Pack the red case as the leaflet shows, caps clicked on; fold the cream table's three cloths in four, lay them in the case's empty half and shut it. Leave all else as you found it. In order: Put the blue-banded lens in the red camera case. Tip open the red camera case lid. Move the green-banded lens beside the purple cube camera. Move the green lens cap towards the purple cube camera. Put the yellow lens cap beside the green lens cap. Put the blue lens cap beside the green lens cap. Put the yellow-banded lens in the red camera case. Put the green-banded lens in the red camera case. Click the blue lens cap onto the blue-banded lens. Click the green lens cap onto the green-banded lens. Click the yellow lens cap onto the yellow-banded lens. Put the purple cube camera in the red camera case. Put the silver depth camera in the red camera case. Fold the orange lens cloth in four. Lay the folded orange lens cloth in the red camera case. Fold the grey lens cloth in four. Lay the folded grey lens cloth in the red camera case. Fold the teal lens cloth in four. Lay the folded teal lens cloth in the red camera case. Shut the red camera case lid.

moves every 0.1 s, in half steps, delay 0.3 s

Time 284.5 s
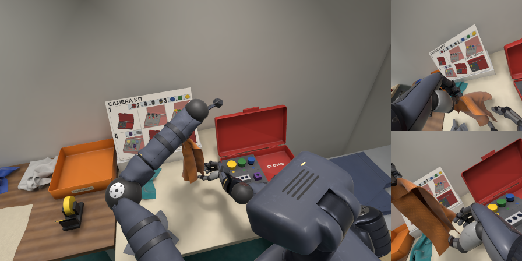C540 R493699422415542531534500594030t515524624i521569625m504569625r488570622l473571609e599707397 L480657428500600501560501420000t512449620i523446625m503442626r488450622l473448609e443635351

Rt500504500i500495500m500495500r500495500l500495500
Rt500504500i500495500m500495500r500495500l500495500
Rt500504500i500495500m500495500r500495500l500495500
Rt500504500i500495500m500495500r500495500l500494500
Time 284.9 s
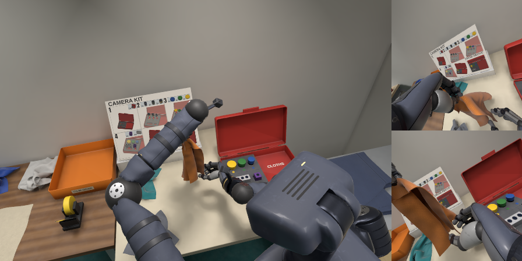C540 R493699422415542531534500594018t515529624i521563625m504563625r488563622l472565609e599707397 L480657428500600501560501420000t512449620i523446625m503442626r488450622l473448609e443635351

Rt500504500i500494500m500495500r500495500l500494500
Rt500504500i500494500m500495500r500495500l500494500
Rt500504500i500494500m500495500r500495500l500494500
Rt500504500i500494499m500494500r500495500l500494500
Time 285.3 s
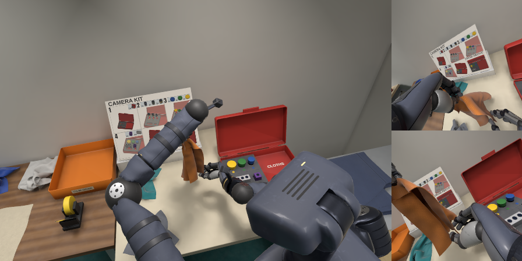C540 R493699422415542531534500594008t515534624i521557626m504557625r488557622l472558609e600707397 L480657428500600501560501420000t512449620i523446625m503442626r488450622l473448609e443635351

Rt500505500i500494499m500494500r500495500
Rt500505500r500495500l501497500
Rt500507500
Rt501510497i499494498m500496498
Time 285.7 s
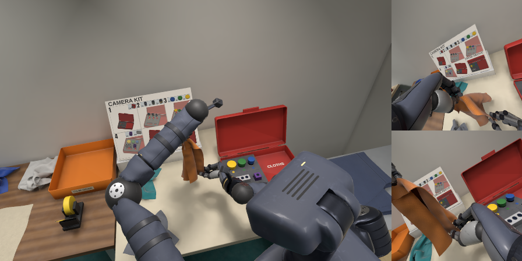C540 R493699422415542531534500594000t515537625i521551626m504550626r487551622l472551610e600707397 L480657428500600501560501420000t512449620i523446625m503442626r488450622l473448609e443635351

Rt502524490i498487494m501493496
Rt504536482i497480491m501489494
Rt505539480i497478489m502489494
hold
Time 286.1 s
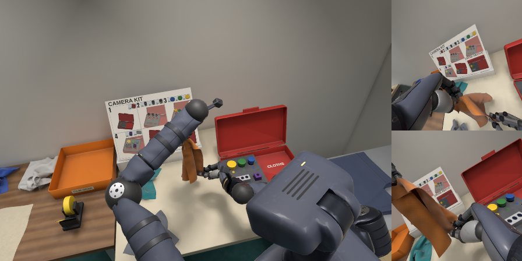C540 R493699422415542531534500594000t515537626i522550626m504548626r487547622l473549610e600707397 L480657428500600501560501420000t512449620i523446625m503442626r488450622l473448609e443635351

hold
hold
hold
hold
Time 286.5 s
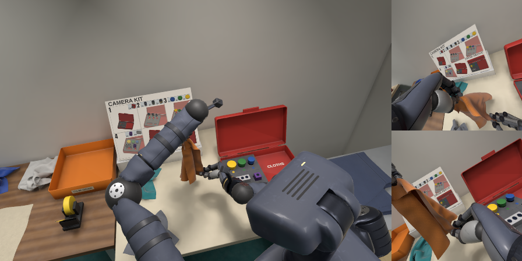C540 R493699422415542531534500594000t514540625i521549625m502547626r488547622l473549610e599707397 L480657428500600501560501420000t512449620i523446625m503442626r488450622l473448609e443635351

Rt506535481
hold
hold
hold
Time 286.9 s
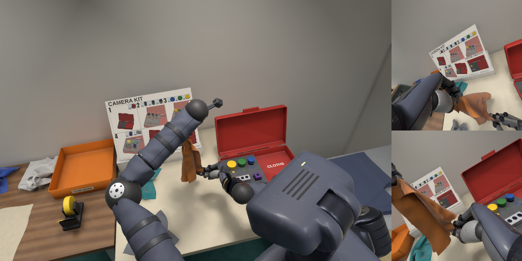C540 R493699422415542530534500594000t513541625i521549625m502547626r487547622l473549610e599707397 L480657428500600501560501420000t512449620i523446625m503442626r488450622l473448609e443635351

hold
Ri497480490
hold
hold
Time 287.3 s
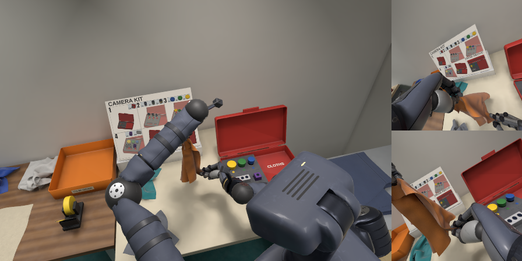C540 R493699422415542530534500594000t513541624i521548625m502547626r487547622l473549610e600707397 L480657428500600501560501420000t512449620i523446625m503442626r488450622l473448609e443635351

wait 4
R506496494500498496500 L498500492499502498500
R512494489502494490500 L494500485499506498500
R517488486502488483500 L489500476500510500500
R522486481502486478500 L488500470500514500500
R526482481502484478500e522466520 L487502468500516500500
R525484480502484478500e519464519 L489506467500516500500
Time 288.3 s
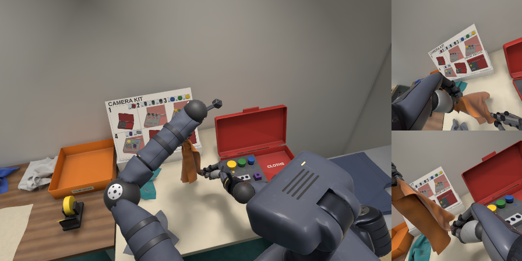C540 R495698420416546528531498595000t513542624i522549625m502547626r487547622l473549610e602705398 L479657425500600500558500419000t512449620i523446625m503442626r488450622l473448609e440636349

R524482481501484477500e515464519 L489506467498514501500
R521482480503484476500e512464518 L489506467498514501500
R521480480503484476500 L489508467500516500500
R521480480501484477500 L489510467500516500500
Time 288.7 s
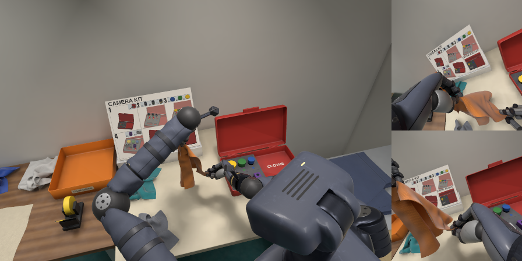C540 R501695416422559520519492598000t513542624i522549625m502547626r487547622l473549610e606697402 L477658419500600500548500412000t512449620i523446625m503442626r488450622l473448609e433638343

R521480480502484478500 L492510468499514498500
R519480481502486478500 L492510468499514498500
R519480481501484477500 L494514467500514500500
R516480480503484476500 L494516467500516500500e478506467
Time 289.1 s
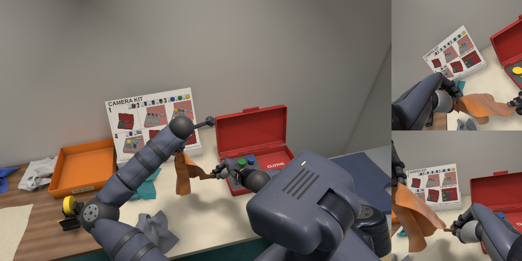C540 R505692412430570513507489599000t513543624i522549625m502547626r487547622l473549610e607692405 L474659412500600500539501408000t512449620i523446625m503442626r488450622l473448609e428640338

R516480480503484476500 L494516467500516500500e478510467
R514478479501484477500 L496516468500514500500e479514470
R515478481501484477500 L496518468499514498500
R514480479502484478500 L496520468497516499500
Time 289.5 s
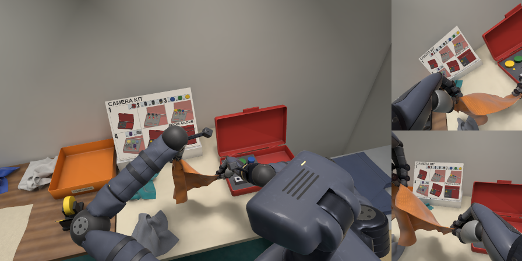C540 R510688407443582507492487599000t513543624i522549625m502547626r487547622l473549610e607683409 L473663405500600500527500404000t512449620i523447625m503442626r488450622l473448609e422643330

R512480480504486478500e482460512 L498522467498516501500
R509480479503486476500e483446516 L501522468500514500500
R508482477501484477500e490438515 L501522468500514500500
R508482477501484477500e493434513 L502522470500516500500
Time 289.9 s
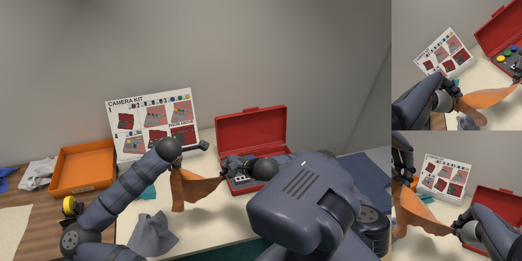C540 R514684402457590502478488597000t513543624i522549625m502547626r487547622l473549610e604676412 L472667398500600500516500401000t512449620i523447625m503442626r488450622l473448609e418647323

R509480479501484477500e490428507 L504524469500516500500
R507480478501484477500e489428506 L505526468500514500500
R506482477501484477500e488432502 L505526468499514498500
R504482478504484478500e484436500 L506526469499514498500
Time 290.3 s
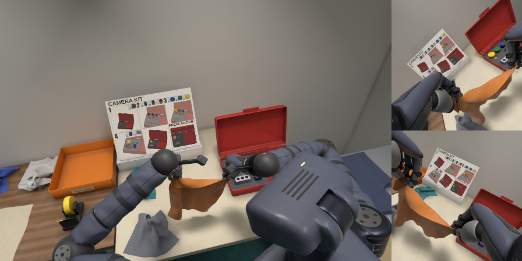C540 R516680397474596500466491593000t513544623i522550625m502547626r487547622l473549610e602661414 L472672391500600500505500400000t512449620i523447625m503442626r488450622l473448609e414651316

R502484478503486480500e485438497 L505522472500514500500
R501486481501488481500e488440495 L507522476500512500500
R502488487501490486500e489452492 L506516481500510500500
R502492490502494490500e493466495 L504512486500506500500
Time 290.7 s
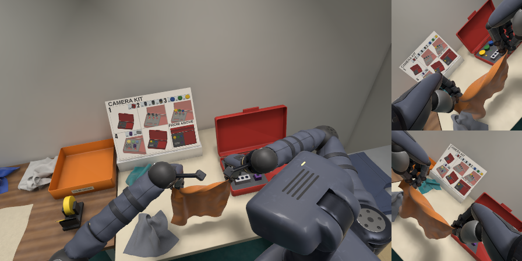C540 R518676393490600500454496589000t513544623i522550626m502548626r487547622l473549610e599647414 L474677384500600500495500400000t512449620i523447625m503442626r488450622l473448609e412654310

hold
R500498500499498498500
hold
hold
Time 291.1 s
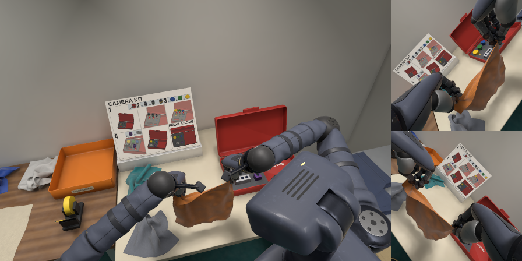C540 R518674390499600500449499586000t513544623i522550626m502548626r487547622l473549610e598640413 L475680380500600500489500401000t512449620i523447625m503442626r488450622l473448609e411655307

hold
hold
hold
hold
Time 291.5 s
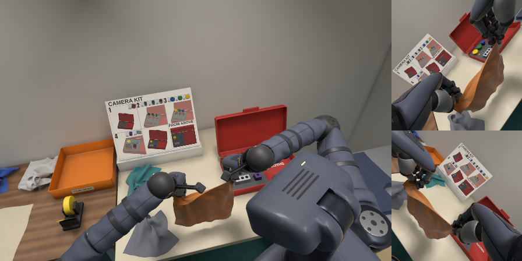C540 R518674390500600500448500585000t513544623i522550626m502548626r487547622l473549610e598640413 L475681380500600500489500401000t512449620i523447625m503442626r488450622l473448609e411655307

R502500499
hold
hold
R500500500
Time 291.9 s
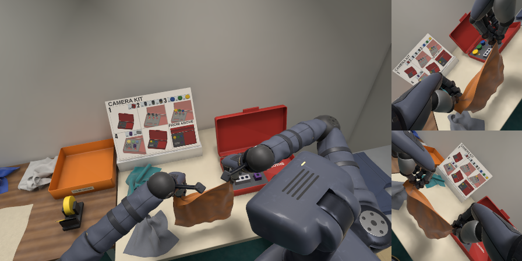C540 R518674390500600500448500585000t513544623i522550626m502548626r487547622l473549610e598640413 L475681380500600500489500401000t512449620i523447625m503442626r488450622l473448609e411655307

hold
hold
hold
hold
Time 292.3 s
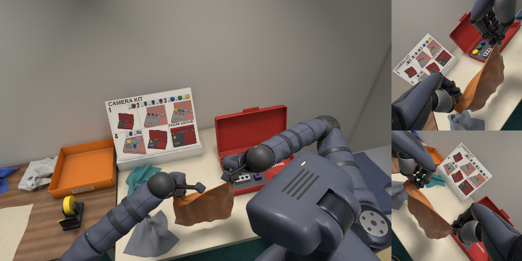C540 R518674390500600500448500585000t513544623i522550626m502548626r487547622l473549610e598640413 L475680380500600500489500401000t512449620i523447625m503442626r488450622l473448609e411655307

hold
hold
hold
R500508504 L499508503
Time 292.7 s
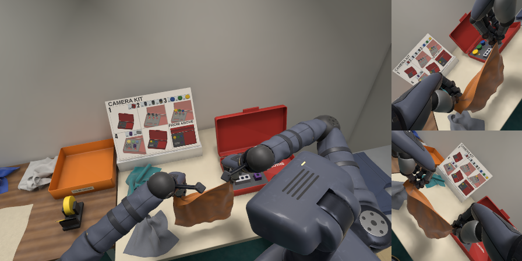C540 R518674390500600500448500585000t513544623i522550626m502548626r487547622l473549610e598640413 L475681380500600500489500401000t512449620i523447625m503442626r488450622l473448609e411655307

R499518507 L498520508
R498528513 L498528513
R497534515 L497534515500502500500
R496536518 L496534518
R495532521 L495534521
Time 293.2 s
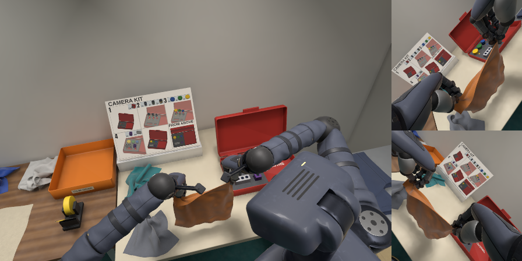C540 R518678391500600500448500585000t513544623i522550626m502548626r487547622l473549610e598642414 L474684382500600500489500401000t512449620i523447625m503442626r488450622l473448609e411657307

R495530525 L494530523
R496530527 L494530526
R495528528 L495526528
R495524530 L495526528
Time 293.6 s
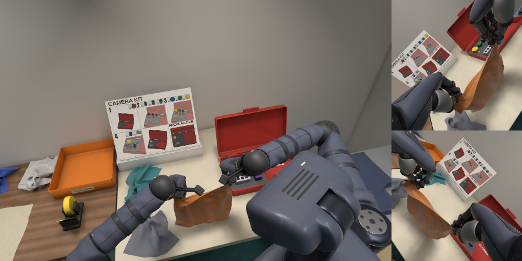C540 R517685396500600500448500585000t513544623i522550626m502548626r487547622l473549610e600647414 L473691386500600500488500401000t512449620i523447625m503442626r488450622l473448609e412661309

R495524528 L493524529
R493524529 L494524531
R494524531 L494524531
R494524531 L494524531
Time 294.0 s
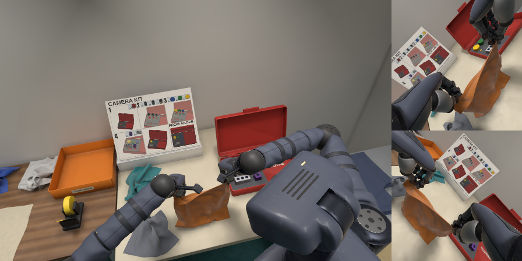C540 R516691402500600500448500585000t513544623i522550626m502548626r487547622l473549610e602652414 L472697393500600500488500401000t512449620i523447625m503442626r488450622l473448609e413664311

R494524531e509508500 L493524529
R495524530 L493524529e505502513
R495524530 L493524529e505502513
R494524531 L494524531e509512518
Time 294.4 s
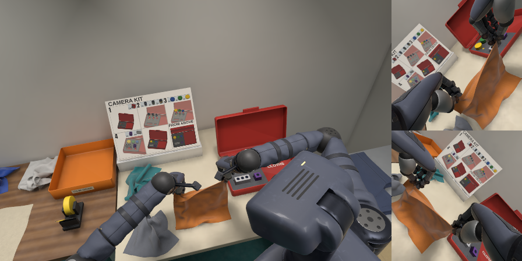C540 R514696409500600500448500585000t513544623i522550626m502548626r487547622l473549610e604655414 L471702399500600500488500401000t512449620i523447625m503442626r488450622l473448609e415666315

R494524531 L495526530e509514518
R494524531 L493524529
R495526528 L493524529
R495524528 L493524529
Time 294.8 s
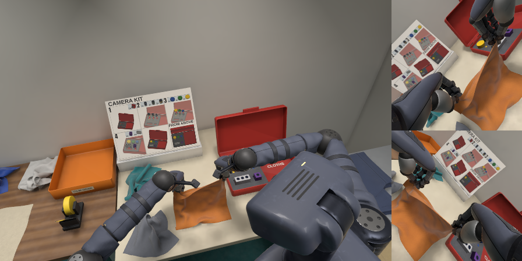C540 R513701415500600500448500585000t513544623i522550626m502548626r487547622l473549610e605657414 L469708406500600500488500401000t512449620i523447625m503442626r488450622l473448609e416668319

R494524531 L494524531
R495524528 L493524529
R495518521 L496518522
R497510515 L496512514
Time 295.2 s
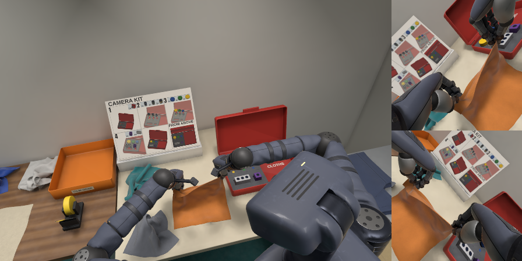C540 R511707422500600500448500585000t513544623i522550626m502548626r487547622l473549610e605660414 L468713412500600500488500401000t512449620i523447625m503442626r488450622l473448609e418671322

R499504507 L498506505
hold
hold
hold
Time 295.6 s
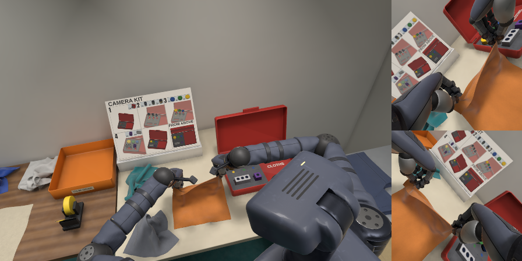C540 R511709425500600500448500585000t513544623i522550626m502548626r487547622l473549610e605662414 L467716416500600500488500401000t512449620i523447625m503442626r488450622l473448609e420672324

R502506492503500501500 L500504496503500501500
R502512483506500503500 L501508488504500500500
R505516475507500505500 L502512483506500499500
R505518470509500504500 L501514481506500499500
R506522469510500506500 L503518480506500499500
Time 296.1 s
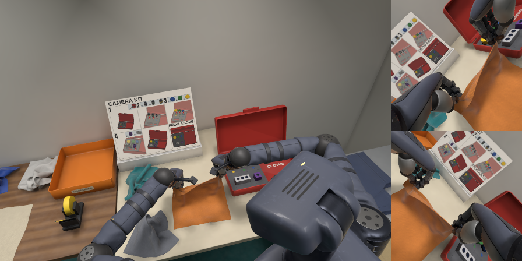C540 R511710425500600500448499585000t513544623i522550626m502548626r487547622l473549610e605662414 L467716416500600501488501401000t512449620i523447625m503442626r488450622l473448609e420672324

R505522468510500506500e504514498 L502518478509500500500
R506522469510502506500e499512498 L504516478509500500500
R505522468510502506500 L504514478506500499500
R505522468510502506500 L504514478506500499500
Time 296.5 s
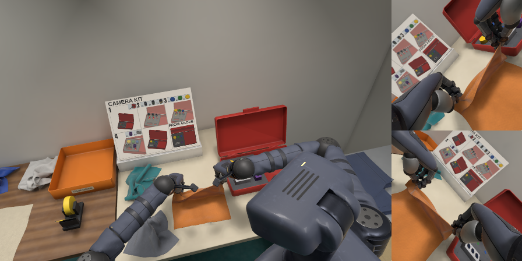C540 R512715419495600508448490585000t513544623i522550626m502548626r487547622l473549610e606666413 L468720411501600506488506401000t512449620i523447625m503442626r488450622l473448609e417675317

R506520469512502505500 L505514479508500498500
R506522469512504505500 L505516479508500498500
R505522468511504508500 L503516480506500499500
R506524469510502506500 L502518478506500499500
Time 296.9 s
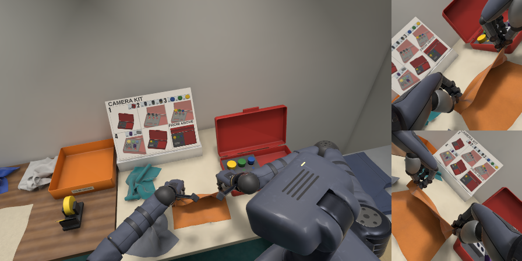C540 R513719412490598516450482585000t513544623i522550626m502548626r487547622l473549610e605671413 L469723407501599512488512401000t512449620i523447625m503442626r488450622l473448609e416678312

R505524472510502506500 L505518479506500499500
R505526472509504504500 L503518480506500499500
R505526472509504504500 L504518482504500500500
R504528473509504504500e481524494 L502518483504500500500
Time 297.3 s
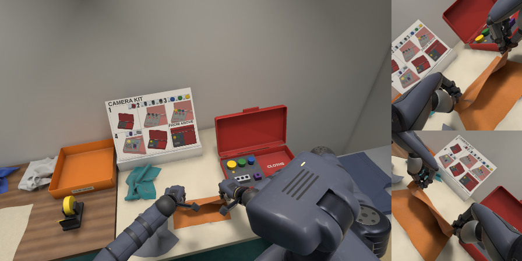C540 R514724406486596524453472584000t513544623i522550625m502548626r487547622l473549610e603678411 L469727403502599517488517402000t512449620i522447625m503442626r488450622l473448609e415680306

R504528473507504505500 L505520484504500500500
R505528475509504504500 L504520482504500500500
R505526475508502502500 L503518485504500500500
R503520480506502503500 L502514487504500500500
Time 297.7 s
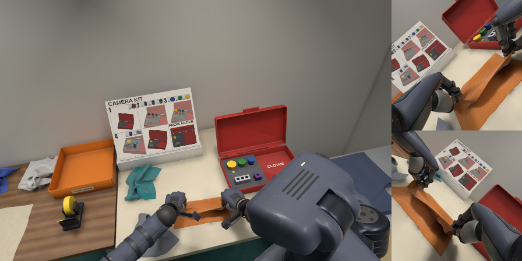C540 R515729401484594530456466583000t513544623i522550625m502547626r487547622l473549610e601682410 L470730399503598520489520403000t512449620i522447625m503442626r488450622l473448609e415682303

R502514487504502503500 L502510492
R502508495 L500504496
hold
hold
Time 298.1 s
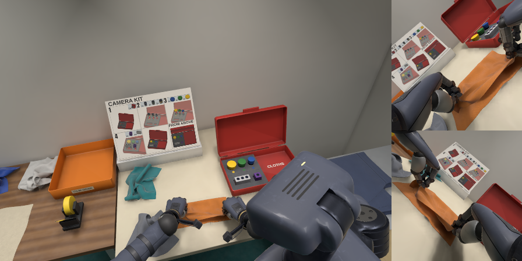C540 R515734396482592535459460582000t513544623i522550625m502547626r487547622l473549610e597688408 L471734396503597524489524404000t512449620i522447625m503442626r488450622l473448609e415685299

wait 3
Rt506531483i497480490m503490494r500501500 Lt507480489i497515493
Rt505518491i498490495m502498497r500504500l498507501 Lt506492495i498506496m501506496r499494501l499494501
Rt503494499i500511501m500513500r499521502l497516501 Lt504514503i499491500m501494499r499486501l499487501
Rt502479501i499520500m500521500r499521500l499522500 Lt504528505i501484501m501488499r500481501l500480500
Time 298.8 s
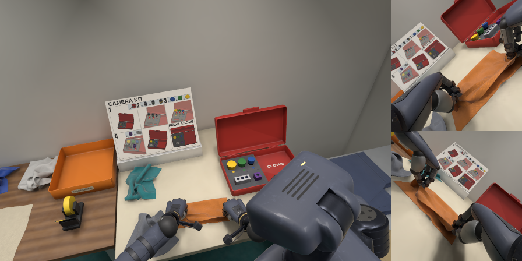C540 R516735395482591536459460582000t513544623i522550625m502547626r487547622l473549610e597689407 L471735396503597524489524404000t512449620i522447625m503442626r488450622l473448609e415685298

Rt502476502i499519500m501518500r501515500l501515499 Lt505532505i500481501m501487499r501487499
Ri499515499m502514499r501508499 Lr501492499l500490499
Rt500493500i500506499r501505499l501505499 Lt500508500i500495500m500497500r500495499l500496500
Rt500499500i500501500m500503500 Lt500501500
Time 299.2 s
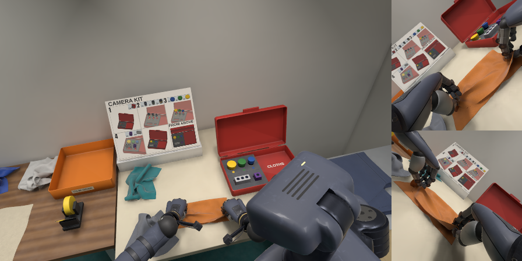C540 R516735395482591536459460582015t515533624i521563626m503563626r487566622l471567610e597689407 L471735396503597524489524404016t514466623i521436625m504434625r487434623l472432610e415685298

Rr500502500 Lt500498500i500501500
hold
hold
hold
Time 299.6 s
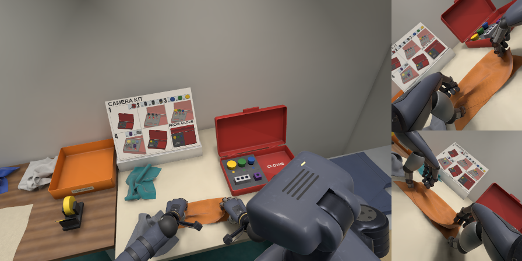C540 R516735395482591536459460582036t515521624i521572625m504572625r488572621l472574609e597689407 L471735396503597524489524404036t515479624i521428625m504428625r487428622l472426610e415685298

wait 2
R503494489t500498500i500503500m500502500r500502500l500503500 L502490499t500502500i500498500m500498500r500498500l500498500
R505486479t500497500i500504500m500503500r500504500l500504500 L501480497t500505500i500495500m500495500r500495500l500495500e494484501
R506476477497498499500t500495500i500505500m500505500r500505500l500505500 L500468496
R507468480494498497500t500497500m500503500r500503500 L497458495t500504500i500496500m500496500r500496500l501496500
R507460492489496492500t500497500i500503500m500503500r500503500l500503500e503470514 L491456496496502500500
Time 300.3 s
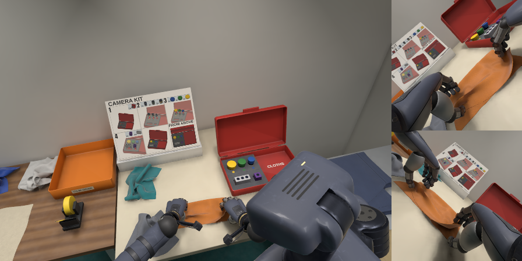C540 R516734394482591536459460582037t515521624i521573626m504573625r488573622l472575609e596690407 L471733396503597524489524404037t515479624i521427625m504427625r487427622l472425610e415683298

R505454504484492491500t500497500m500502500r500503500l500503500 L485458497491506500500t500503500i500498500m500498500r500498500l500498500
R504452512484492491500i500502500r500502500 L483458498489506501500
R505454509484492491500m500501500 L480460497488506502500r500498500l500498500
R504464507487494493500 L485468497490504503500i500499500m500499500r500499500
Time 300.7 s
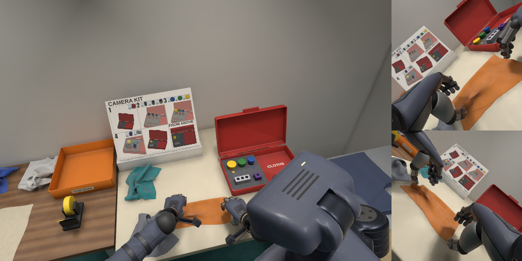C540 R517727391484594530456466583046t515517624i521578626m504578625r488578622l472580609e597684409 L469725394503598522488522403046t515483624i521422625m504422625r487422622l473420610e413677298

R502476504491496496500 L490478498494504501500
R501488502 L496490500
hold
L500500500
